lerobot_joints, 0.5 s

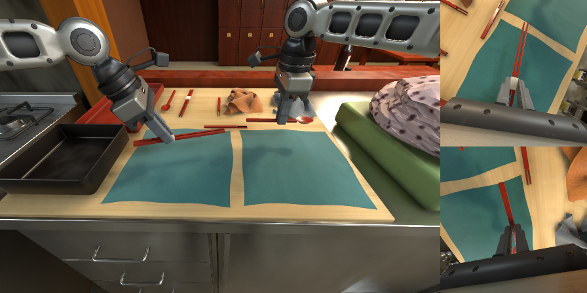R joints 110 27 -105 73 108 -89 -45, 532 -155 69, 0 0 -100, 100 -3 0, 10. L joints 115 46 -109 102 117 -63 -26, 464 120 66, 11 -41 -90, -97 -25 0, 15. Torso joints 374. Base. Head 0 40. Camera 125 0 315, 77 0 -64, 0 -100 0
{"right_j1.pos": 109.7, "right_j2.pos": 27.0, "right_j3.pos": -105.1, "right_j4.pos": 72.9, "right_j5.pos": 108.4, "right_j6.pos": -89.4, "right_j7.pos": -44.7, "right_grip.pos": 9, "left_j1.pos": 114.6, "left_j2.pos": 46.1, "left_j3.pos": -109.1, "left_j4.pos": 102.5, "left_j5.pos": 116.8, "left_j6.pos": -62.5, "left_j7.pos": -25.9, "left_grip.pos": 14, "t1.pos": 373.9, "forward.pos": 0.0, "left.pos": 0.0, "turn_left.pos": 0.0, "pan.pos": 0.0, "tilt.pos": 39.9}

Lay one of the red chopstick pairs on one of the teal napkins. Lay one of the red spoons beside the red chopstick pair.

{"right_j1.pos": 111.5, "right_j2.pos": 29.1, "right_j3.pos": -105.7, "right_j4.pos": 80.7, "right_j5.pos": 109.2, "right_j6.pos": -88.3, "right_j7.pos": -39.6, "right_grip.pos": 7, "left_j1.pos": 111.3, "left_j2.pos": 50.2, "left_j3.pos": -107.2, "left_j4.pos": 106.4, "left_j5.pos": 118.5, "left_j6.pos": -65.6, "left_j7.pos": -39.2, "left_grip.pos": 9, "t1.pos": 374.4, "forward.pos": 0.2, "left.pos": 0.0, "turn_left.pos": 0.0, "pan.pos": 0.0, "tilt.pos": 39.9}
